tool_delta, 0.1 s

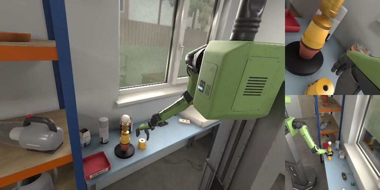R 50 715 917, 0 100 0, -88 0 47, 71, tips 15 4 124, 21 90 125, 4 90 125, -12 90 121. Base. Camera 812, 3 36 93, 100 -7 0

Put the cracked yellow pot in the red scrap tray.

R500500505500500500499t500502500i500498500m500500500r500499500 B500500500
